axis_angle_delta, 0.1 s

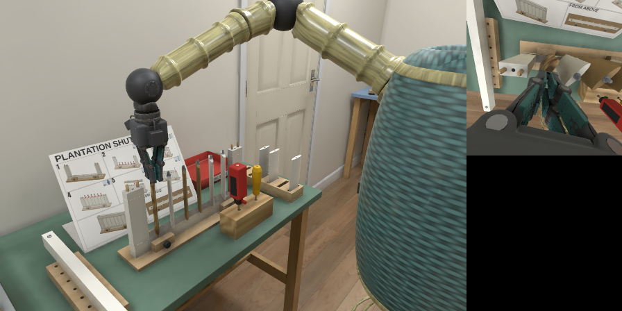R 698 131 247, 0 0 -100, -36 -93 0, 6. Base. Camera 113 673 623, 48 -78 -39, -85 -53 0

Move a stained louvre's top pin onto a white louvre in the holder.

position: -0.2 -0.4 2.7; gripper: 0.0
base: 0.0 0.0 0.0
